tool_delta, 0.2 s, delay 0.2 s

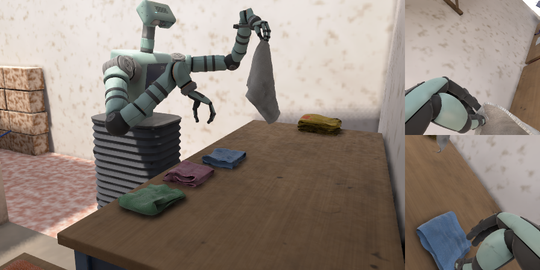R 6 252 1217, 0 100 0, 98 0 -18, 32, tips 13 17 105, 18 62 106, 3 61 105. L 271 -53 1489, 20 87 -46, -35 50 79, 3, tips 12 -30 105, 18 -48 105, 3 -45 106. Base. Camera 1214, 0 25 97, 100 -1 0

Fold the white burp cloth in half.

R500500500500500500501t500500500i500500500m500500500 L500500500500500500497t501497499i500502499m500502499 B500500500
